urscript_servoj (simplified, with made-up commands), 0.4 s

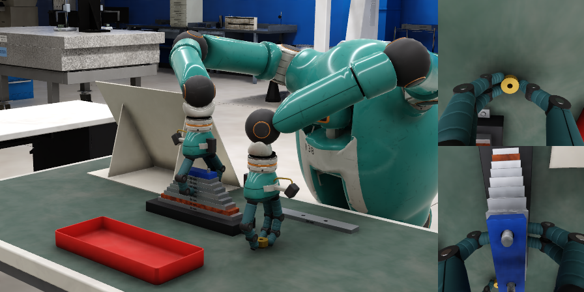R joints 114 36 -95 78 -74 75 52, 532 -29 63, -1 0 -100, -98 -18 1, 38, tips 0 -29 129, 12 26 131, -12 26 130. L joints 114 55 -110 87 -72 62 59, 545 192 17, 1 1 -100, 98 18 1, 22, tips 0 20 145, 12 -19 146, -12 -19 146. Torso joints 448. Base. Camera 1454 1155 499, -62 -75 -21, -77 64 1
right: servoj([1.9937, 0.6368, -1.6586, 1.3676, -1.2907, 1.3070, 0.9082])
right: rq_move(179)
right: set_thumb([0.000, -0.029, 0.129])
right: set_index([0.012, 0.026, 0.131])
right: set_middle([-0.012, 0.026, 0.130])
left: servoj([1.9871, 0.9550, -1.9255, 1.5180, -1.2560, 1.0862, 1.0277])
left: rq_move(210)
left: set_thumb([0.000, 0.020, 0.145])
left: set_index([0.012, -0.019, 0.146])
left: set_middle([-0.012, -0.019, 0.146])
set_torso([0.448])
set_base([0.000, 0.000, 0.0000])

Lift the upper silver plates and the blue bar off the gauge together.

right: rq_move(218)
right: set_thumb([0.000, -0.024, 0.128])
right: set_index([0.012, 0.021, 0.130])
right: set_middle([-0.012, 0.021, 0.129])
left: servoj([2.0242, 0.9801, -1.9113, 1.5370, -1.2380, 1.1268, 1.0268])
left: rq_move(185)
left: set_thumb([0.000, 0.026, 0.145])
left: set_index([0.012, -0.025, 0.146])
left: set_middle([-0.012, -0.026, 0.146])
set_base([0.000, 0.000, 0.0001])
